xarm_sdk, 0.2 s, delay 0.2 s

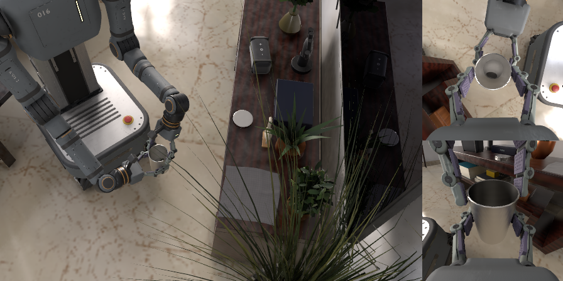R 448 86 392, 4 96 -28, 100 -4 0, 68. L 448 87 442, 10 -45 -89, -98 -21 0, 77. Camera 1077 -235 1810, -36 32 -88, 61 79 4
right.set_servo_cartesian([448.2, 85.8, 392.2, -179.9, -74.0, 87.5])
right.set_gripper_position(543)
left.set_servo_cartesian([447.8, 86.5, 441.7, -179.9, -27.6, -77.6])
left.set_gripper_position(620)

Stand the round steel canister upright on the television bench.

right.set_servo_cartesian([448.2, 85.7, 392.4, -179.9, -74.0, 87.5])
right.set_gripper_position(440)
left.set_servo_cartesian([447.9, 85.7, 441.7, -179.9, -27.6, -77.6])
left.set_gripper_position(442)
